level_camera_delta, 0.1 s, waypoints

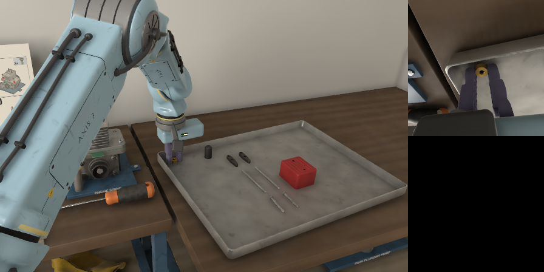R -65 488 779, 0 100 0, 90 0 44, 14. Base. Camera 507, 1 48 88, 100 -3 0

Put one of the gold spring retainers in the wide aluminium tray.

R500498500500500500510 B500500500
